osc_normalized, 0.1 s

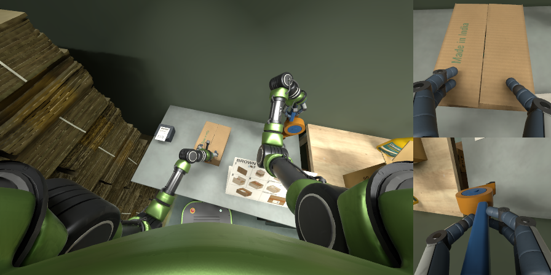R 600 -481 362, -6 -35 -93, 22 91 -36, 16, tips 0 -17 145, 12 15 146, -12 16 146. L 482 -11 144, 63 -16 -76, -33 -94 -7, 84, tips 0 50 145, 12 -49 147, -12 -52 146. Base. Head 0 60. Camera 99 -1 963, 50 0 -87, 0 -100 0

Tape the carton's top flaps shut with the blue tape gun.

[0.001, -0.003, -0.002, 0.000, 0.000, 0.000, 0.98, 0.000, 0.000, 0.000, 0.000, 0.000, 0.000, 0.000, 0.000, 0.000, 0.014, -0.009, -0.001, 0.000, 0.000, 0.000, -0.32, 0.000, 0.000, 0.000, 0.000, 0.000, 0.000, 0.000, 0.000, 0.000, -0.010, 0.017, -0.006, 0.000, 0.000]
